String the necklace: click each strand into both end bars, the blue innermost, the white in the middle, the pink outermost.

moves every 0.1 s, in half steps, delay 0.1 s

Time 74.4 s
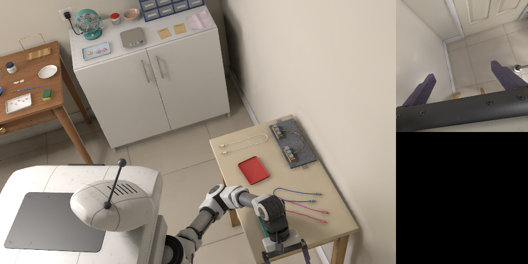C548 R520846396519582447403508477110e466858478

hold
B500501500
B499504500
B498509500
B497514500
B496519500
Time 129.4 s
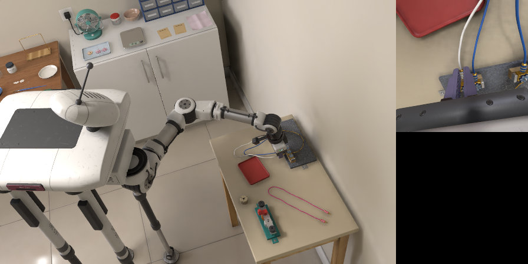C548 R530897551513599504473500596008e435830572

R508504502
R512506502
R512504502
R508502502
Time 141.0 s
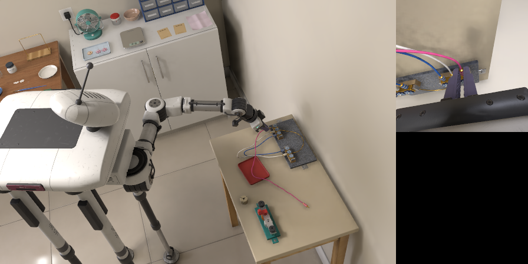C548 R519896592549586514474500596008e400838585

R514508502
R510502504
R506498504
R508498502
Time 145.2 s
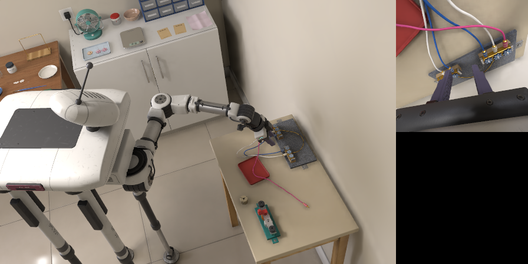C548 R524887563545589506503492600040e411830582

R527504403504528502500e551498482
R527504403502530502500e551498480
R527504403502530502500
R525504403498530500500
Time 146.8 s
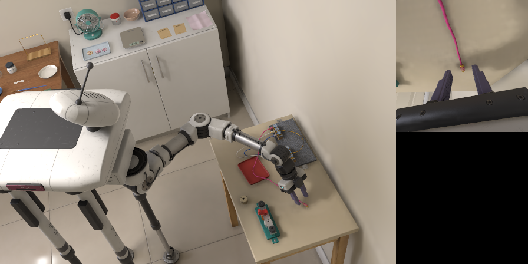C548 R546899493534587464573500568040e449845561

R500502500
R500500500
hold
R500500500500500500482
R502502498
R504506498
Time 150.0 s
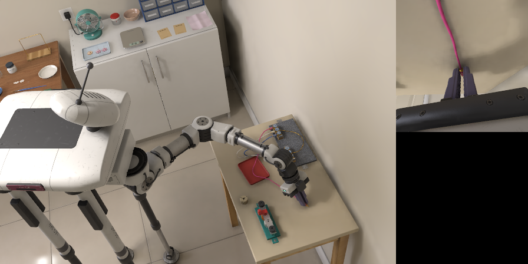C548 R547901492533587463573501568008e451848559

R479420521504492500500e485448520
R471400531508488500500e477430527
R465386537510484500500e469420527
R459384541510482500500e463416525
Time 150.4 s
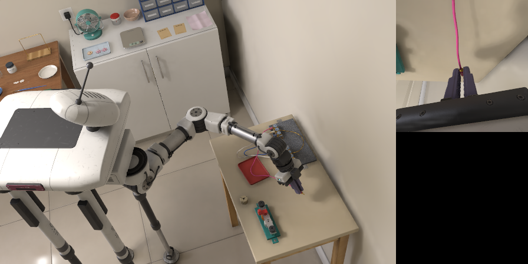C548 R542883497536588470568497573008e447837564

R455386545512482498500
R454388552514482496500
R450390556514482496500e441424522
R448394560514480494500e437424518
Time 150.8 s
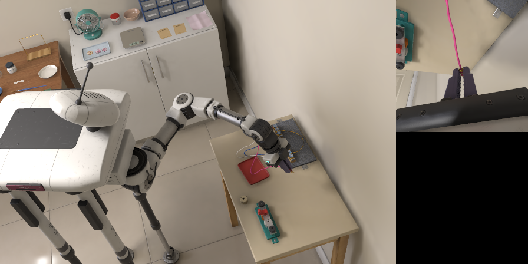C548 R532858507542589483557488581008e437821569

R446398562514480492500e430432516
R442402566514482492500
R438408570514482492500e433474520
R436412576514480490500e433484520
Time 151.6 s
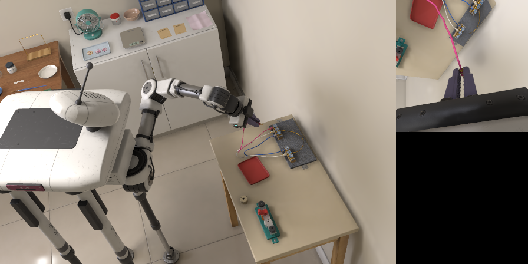C548 R505819537554582516529464589008e408804577

R421438587514482498500
R415448589512482502500e416488503
R411464587508480504500e414494501
R408500577504482508500e406500497
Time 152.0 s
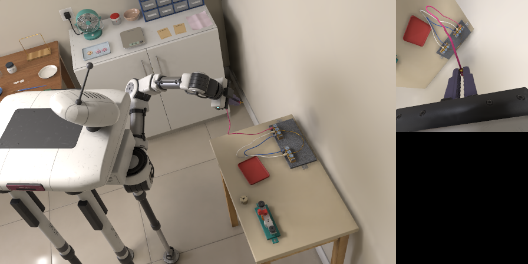C548 R488807556552580531516456588008e391801578

R410538561498484510500e408518499
R427578530490486510500e430542506
R450608502482486509500e454556511
R473624481478488507500e472564515
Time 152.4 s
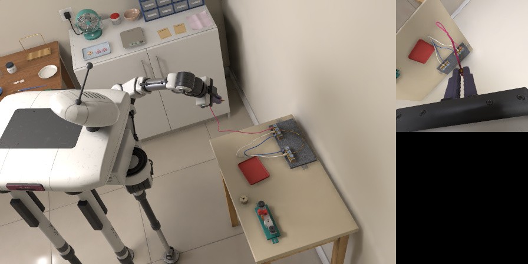C548 R471818566543584533508460591008e373806579

R491626470476490503500e489570516
R509624464474490501500e503566516
R523622459476490499500e515566516
R539618459478490497500e532568515
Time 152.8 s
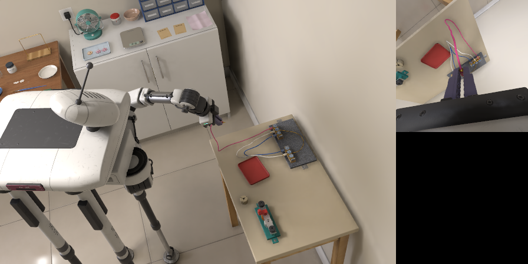C548 R470845559539589521501477597008e369820582

R553612458480490495500e550578514
R571600462482490493500e568576514
R587590465486488492500
R599580471490488492500
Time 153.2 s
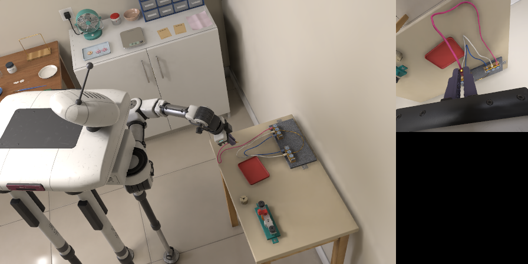C548 R483868551542590511493491599008e379836585

R607572475492486490500e594540495
R613562478494486490500e598532489
R616556484496486492500e600528483
R612554490498488494500e591528479
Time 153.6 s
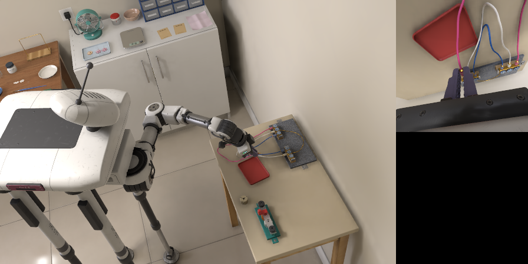C548 R506883545546589510483498598008e400845584

R602550497498488496500e583524475
R584542503500490496500e567520476
R568532508500494496500e547516480
R548520508500496496500
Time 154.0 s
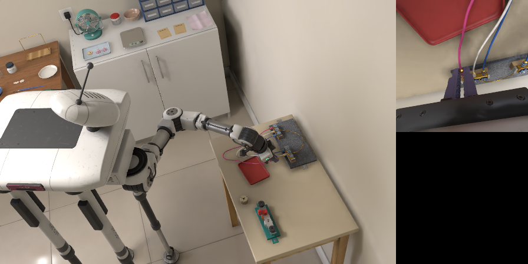C548 R526894544547588512475500597008e418850579

R530510509
R514502508
hold
R502498502
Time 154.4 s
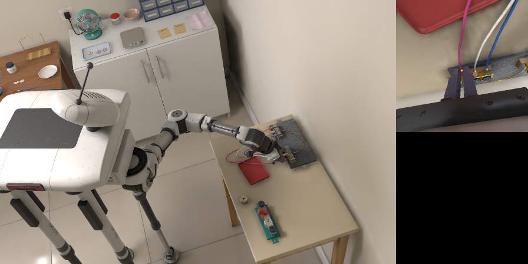C548 R532896546548587512474501596008e423852577

hold
hold
R506502502502498500500
R510504506
R510504506
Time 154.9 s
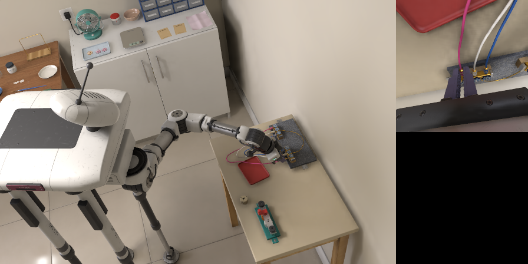C548 R532896546548587513473500596008e423852577

R508502504
R508500500
R508500502
R508500502
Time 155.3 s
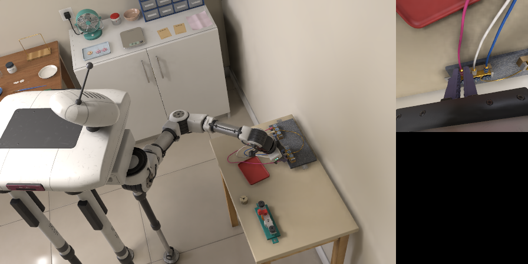C548 R534897546547587513473500596008e425852576

R508500504
R508500504
hold
hold
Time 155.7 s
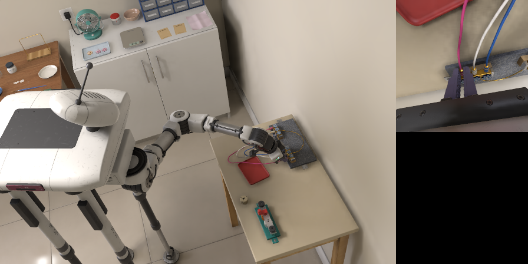C548 R535897547547587513473500596008e426852576

R510500504
R512500504
R514500506
R514500506
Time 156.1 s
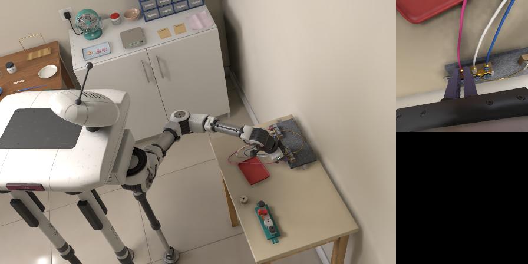C548 R536897547547587513473500596008e426852575

hold
hold
R504500502
R498500500
hold
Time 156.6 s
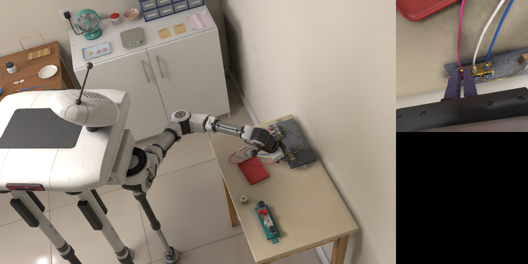C548 R536897547547588513473500596008e427852575

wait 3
R498498500500500500510
R498498500500500500506
hold
hold
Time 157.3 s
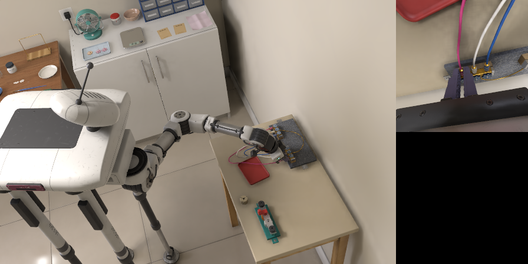C548 R536897547548587513473500596008e426852575

hold
R500500500
R496494500
R490482498
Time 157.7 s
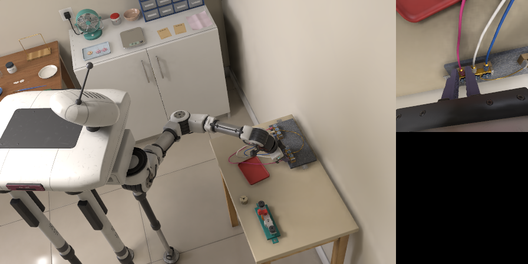C548 R536897547548587514473500596014e426852576

R482466497500500502536e492474508
R474452499502498502500
R464440505504498502500
R456432513506498504500
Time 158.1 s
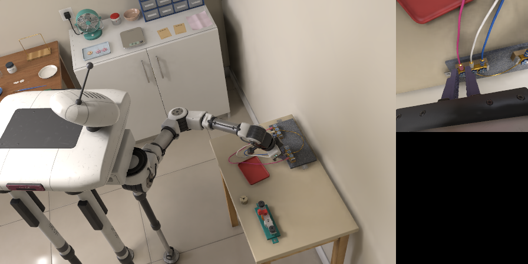C548 R532890547547587514472499596018e424848577

R455430519506500504500e470458515
R457432523504500504500e466458515
R461442523504498504500e468464513
R469456521e474474511
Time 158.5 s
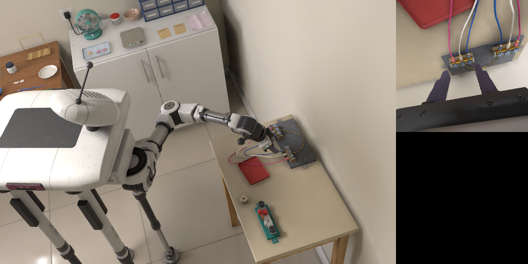C548 R523875550545587518472495596050e417840580

R479468517502500502500
R486478510
R492486506
R496496504
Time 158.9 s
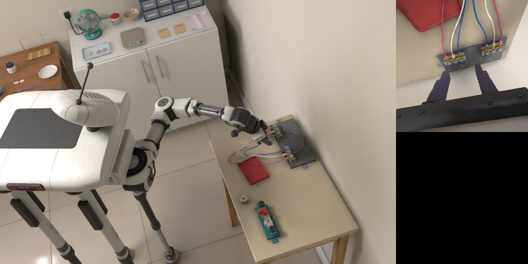C548 R517868554544588520472493596050e413836582

hold
hold
hold
hold
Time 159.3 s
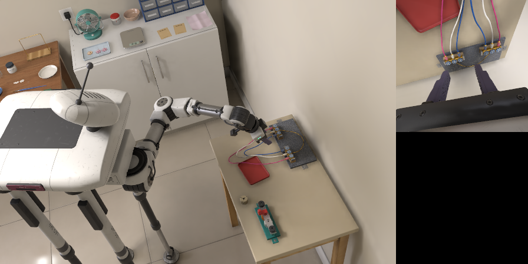C548 R517867554544588520471493596050e413835582

hold
hold
hold
hold
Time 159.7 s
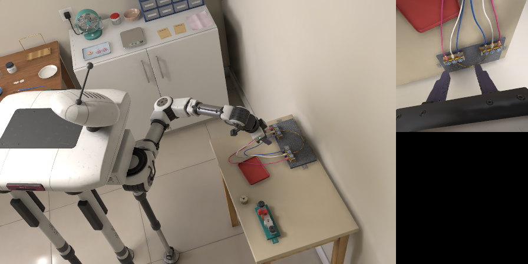C548 R517867554544588520471493596050e413835582

hold
hold
hold
hold
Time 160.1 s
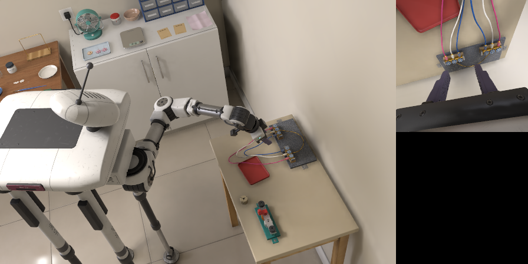C548 R517867554544588520471493596050e413835582

done
